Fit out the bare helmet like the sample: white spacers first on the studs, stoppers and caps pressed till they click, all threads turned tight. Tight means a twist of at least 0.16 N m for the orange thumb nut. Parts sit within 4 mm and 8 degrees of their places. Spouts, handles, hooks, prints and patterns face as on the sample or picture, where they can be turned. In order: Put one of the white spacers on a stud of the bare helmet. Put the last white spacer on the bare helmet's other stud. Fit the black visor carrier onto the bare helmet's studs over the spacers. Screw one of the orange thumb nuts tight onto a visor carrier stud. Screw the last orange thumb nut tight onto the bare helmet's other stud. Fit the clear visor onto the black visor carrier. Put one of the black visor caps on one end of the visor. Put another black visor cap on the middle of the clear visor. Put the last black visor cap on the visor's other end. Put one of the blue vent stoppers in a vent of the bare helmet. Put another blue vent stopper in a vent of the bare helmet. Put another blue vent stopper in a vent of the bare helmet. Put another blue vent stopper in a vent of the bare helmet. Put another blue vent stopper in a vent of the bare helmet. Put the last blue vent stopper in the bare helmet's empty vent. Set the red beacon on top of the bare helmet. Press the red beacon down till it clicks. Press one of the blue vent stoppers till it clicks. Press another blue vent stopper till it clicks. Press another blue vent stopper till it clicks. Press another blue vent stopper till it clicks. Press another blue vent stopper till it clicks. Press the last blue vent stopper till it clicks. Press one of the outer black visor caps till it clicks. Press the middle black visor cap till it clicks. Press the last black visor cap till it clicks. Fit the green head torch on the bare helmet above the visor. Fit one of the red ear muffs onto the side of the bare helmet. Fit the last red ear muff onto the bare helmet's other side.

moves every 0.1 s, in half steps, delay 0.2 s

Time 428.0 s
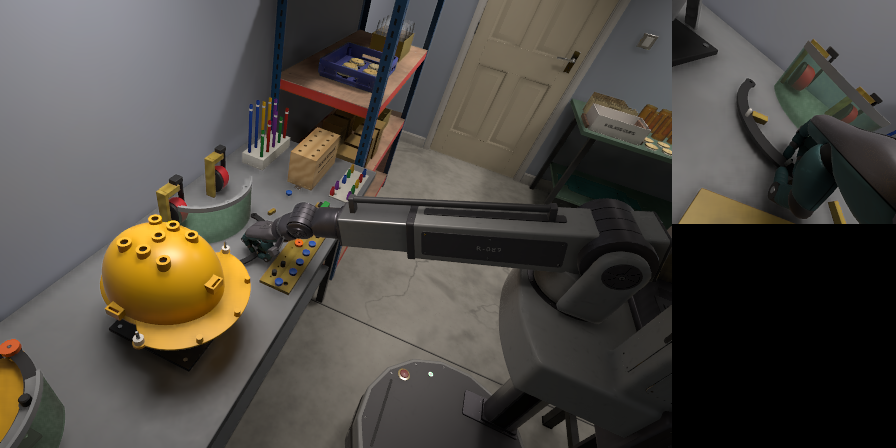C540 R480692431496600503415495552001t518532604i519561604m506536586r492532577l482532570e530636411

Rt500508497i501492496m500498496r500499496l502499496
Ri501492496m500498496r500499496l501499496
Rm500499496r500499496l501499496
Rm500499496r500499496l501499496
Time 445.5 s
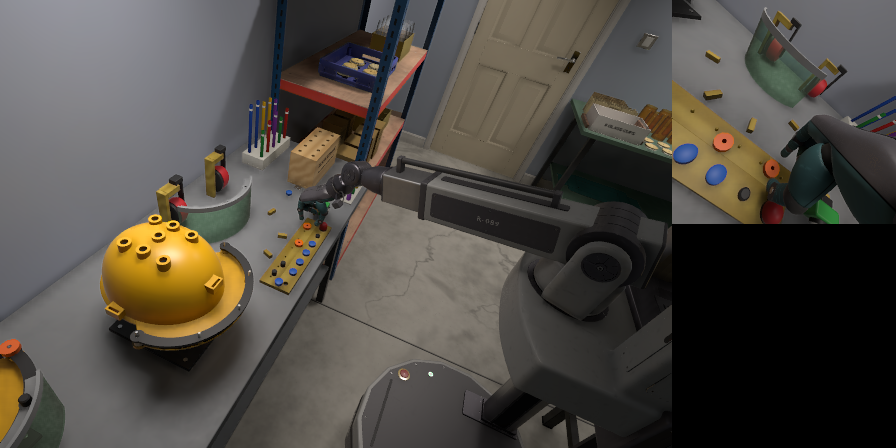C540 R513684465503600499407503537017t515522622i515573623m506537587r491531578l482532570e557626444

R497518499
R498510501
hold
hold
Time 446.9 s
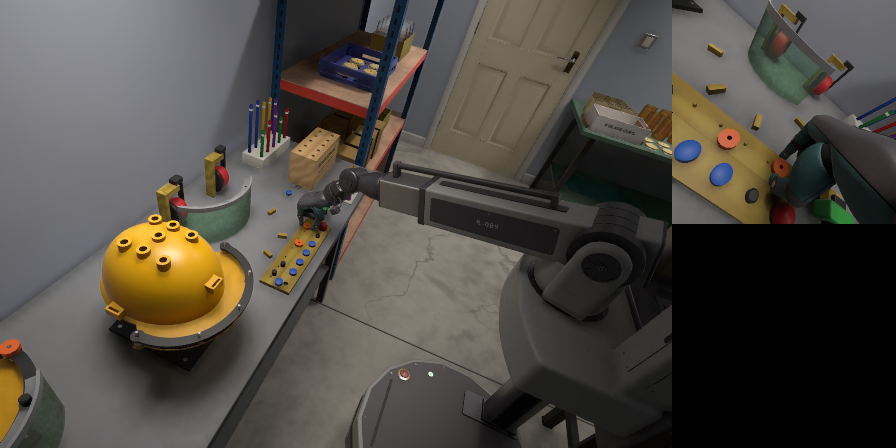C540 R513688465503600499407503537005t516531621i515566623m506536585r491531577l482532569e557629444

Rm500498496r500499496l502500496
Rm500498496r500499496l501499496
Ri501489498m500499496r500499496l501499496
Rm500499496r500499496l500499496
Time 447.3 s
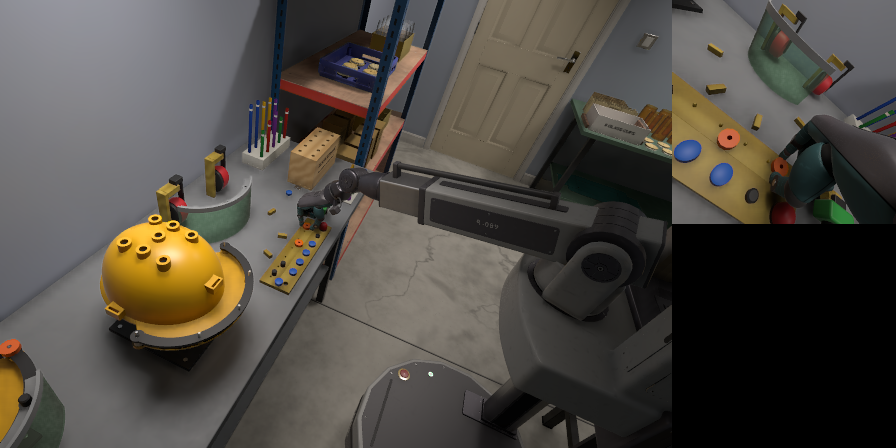C540 R513688465503600499407503537003t516531621i516566623m506533580r492530573l484531563e557629444

R500490500m501499496r500499496
R497478499501498497500m501499496r500499496l500500498
R490462492501492497500m500499496r500499496l500501498
R482448478502484499500
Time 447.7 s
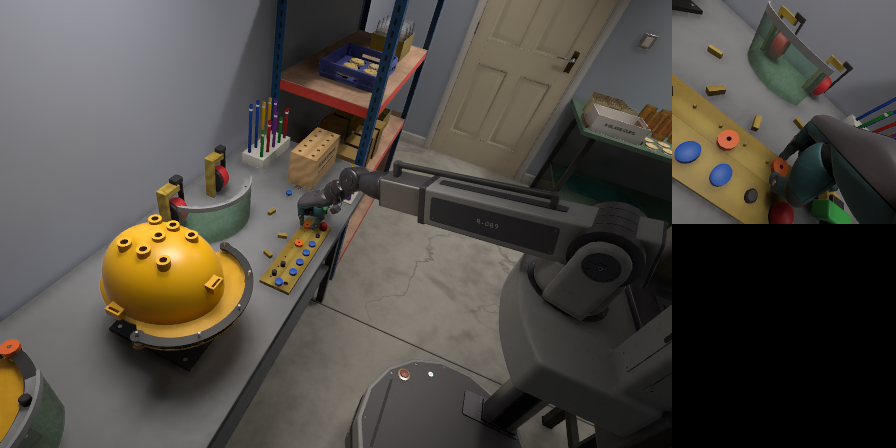C540 R513685464504600499407504536003t516531622i516565623m507532575r492528568l483530559e557627444

R471440459504476500500m500500497r500500497
R459434443506472499500
R454436434508472498500
R453440428509470499500m500501498r500501498
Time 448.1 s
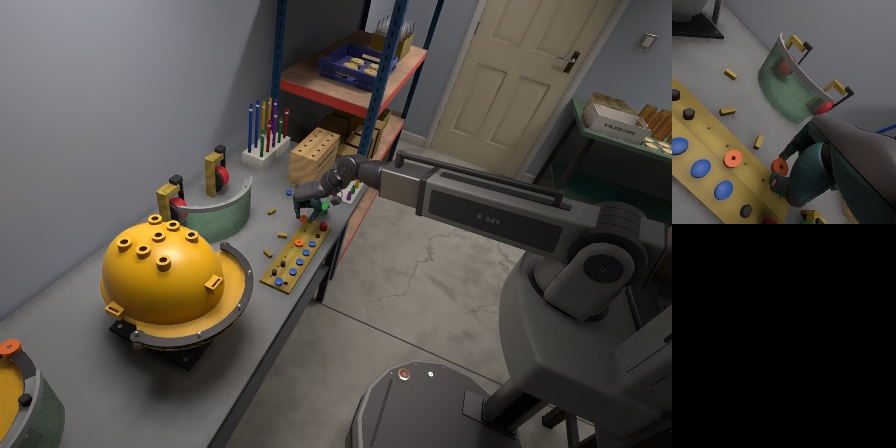C540 R507672456504600503402504521002t516531622i516565623m507532572r492528566l483531557e552616438

R455442424509470499500
R457444423509470499500
R456444422510470501500
R455446420508470502500
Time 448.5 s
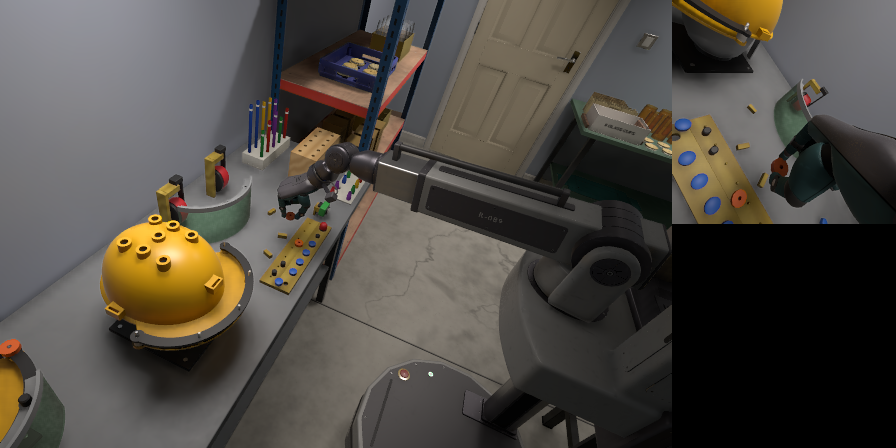C540 R497659439504599512400504498003t516531622i516565623m507533570r492529565l483531557e544605426

R459450419503470501500
R459450419498470501500
R461450418496470500500
R462452416495470499500
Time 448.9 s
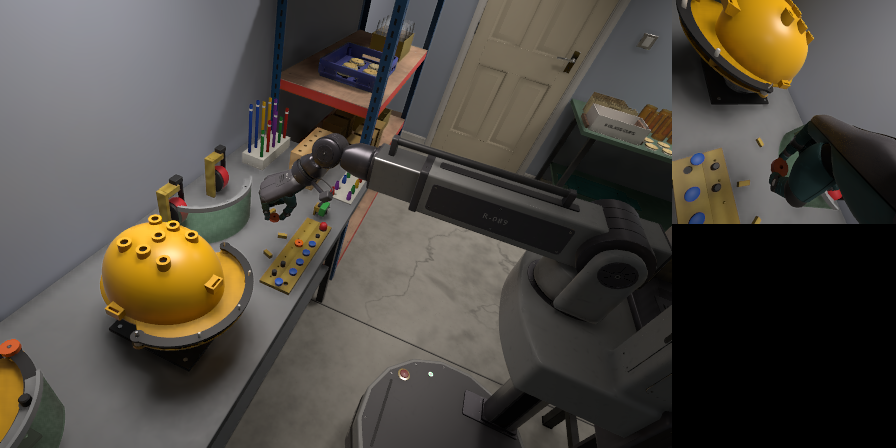C540 R488647421500599517403504476003t516531622i516565623m507533570r492529565l483531557e537595414

R462454416491470496500
R464456415488470495500
R463458415488470495500
R463460415487470494500
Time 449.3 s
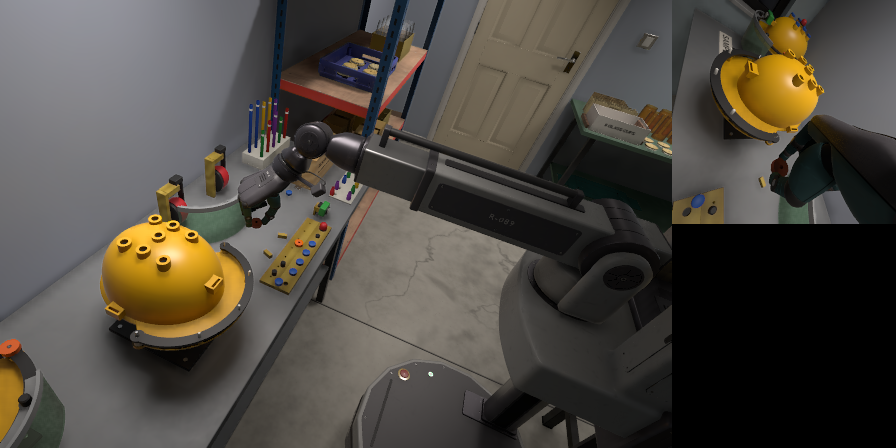C540 R480637401499599512411504454003t516531622i516565623m507533570r492529565l483531557e527587406

R464462412489470493500
R465466409490470494500
R467470408492472495500
R464476408496474498500
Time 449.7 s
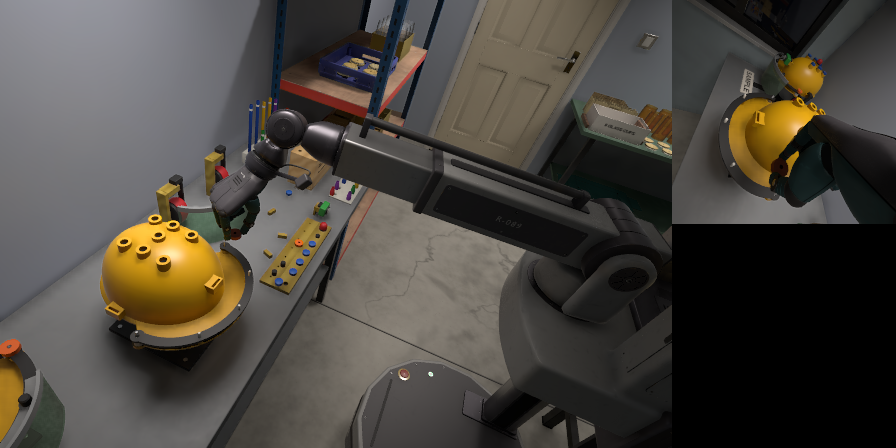C540 R472628381501600505425504434003t516531622i516565623m507533570r492529565l483531557e514579396

R460486405497484499500
R458496406
R454510411
R449526418
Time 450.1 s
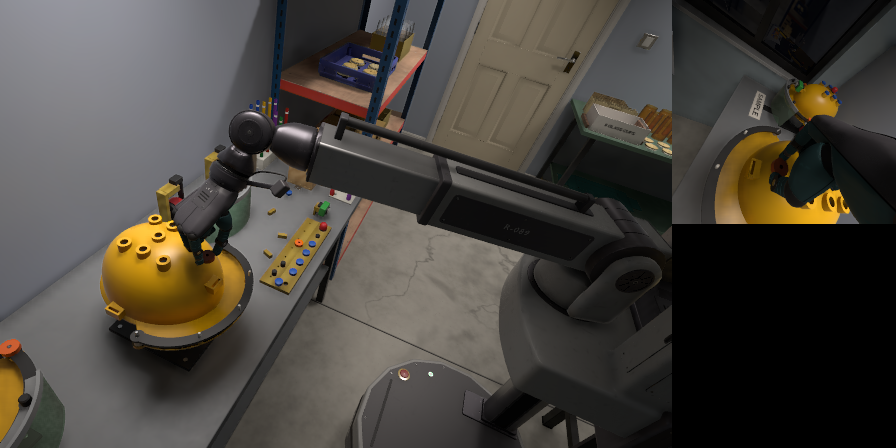C540 R464625359503600504434505425003t516531622i516565623m507533570r492529565l483531557e503576380

R442544430
R439556443
R441560458
R449558472
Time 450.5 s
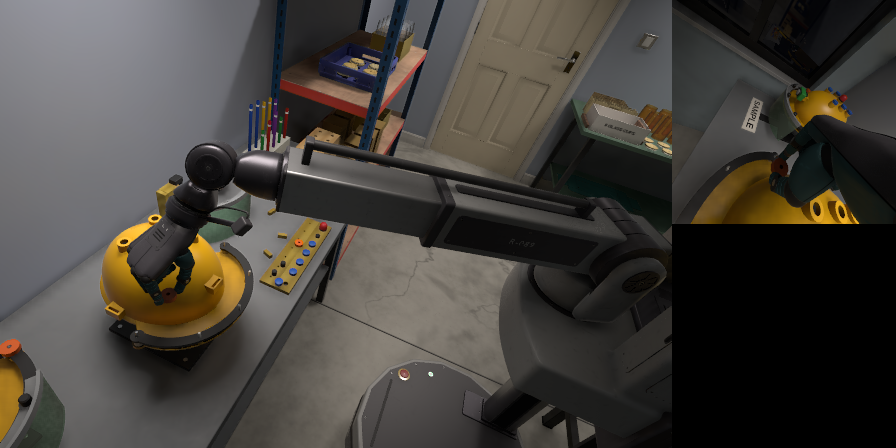C540 R452633343503600504433505425003t516531622i516565623m507533570r492529565l483531557e491583366

R460544484
R474528495
R488514500
hold
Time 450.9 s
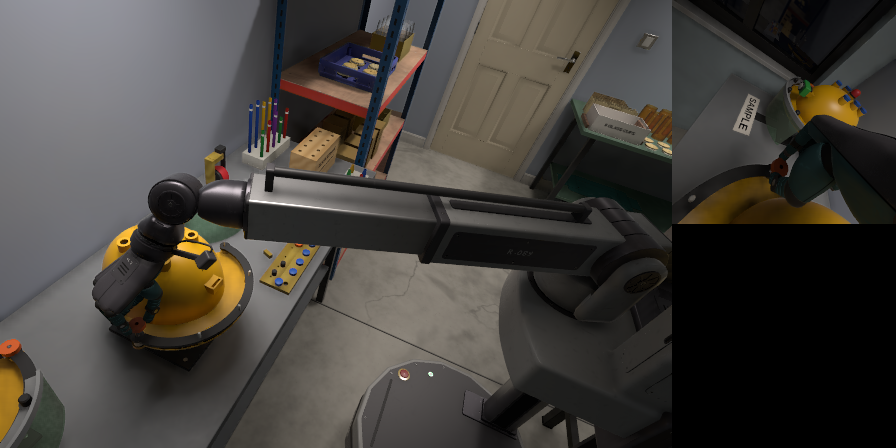C540 R443643338503600503433504426003t516531622i516565623m507533570r492529565l483531557e482592362

hold
R499498503
hold
hold
hold
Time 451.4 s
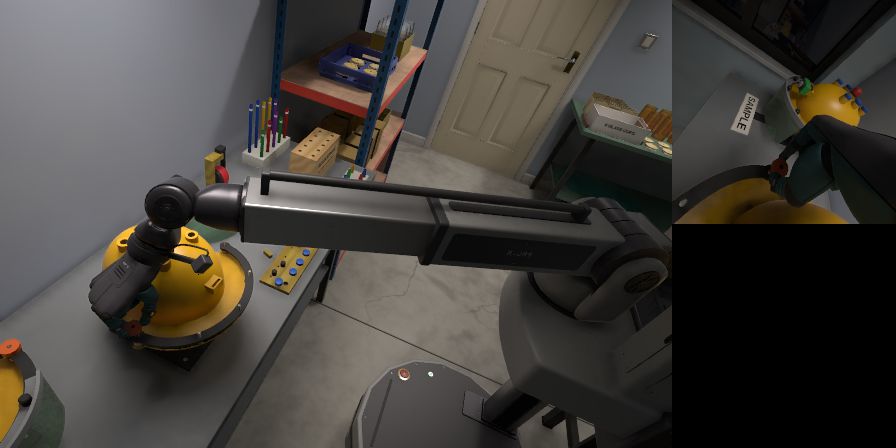C540 R442644338502600503433504426003t516531622i516565623m507533570r492529565l483531557e481593362

R500498504
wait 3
R503500501
R504504500
R504506500
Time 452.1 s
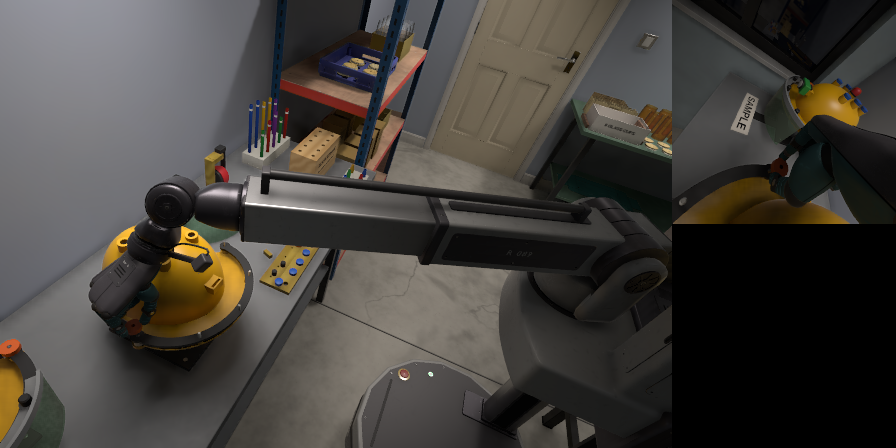C540 R442644338502600503433504426003t516531622i516565623m507533570r492529565l483531557e482593362

R503508501
R501508502
R499508503
R499506503
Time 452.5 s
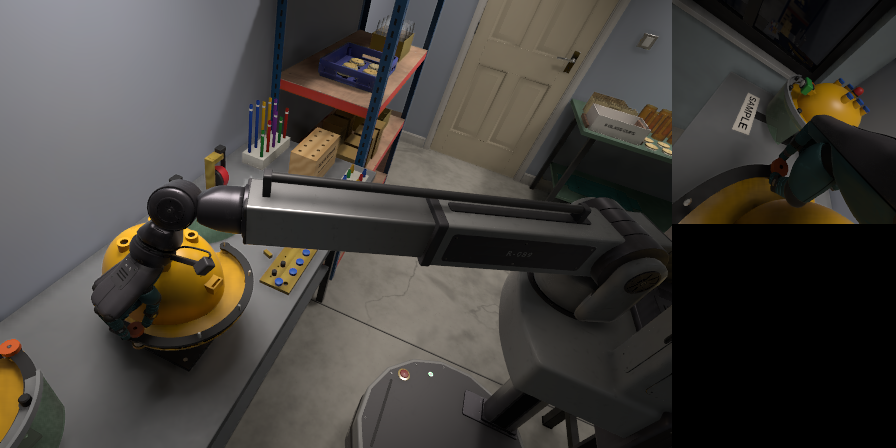C540 R443645338502600503433504426003t516531622i516565623m507533570r492529565l483531557e482594362

R499506503
R501508502
R501508502
R501506502
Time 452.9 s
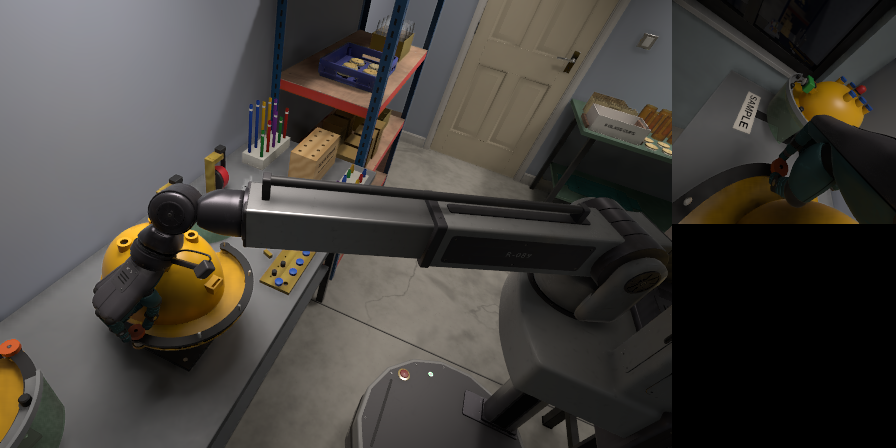C540 R443647338502600503433504426003t516531622i516565623m507533570r492529565l483531557e482596362

hold
R499498503
hold
hold
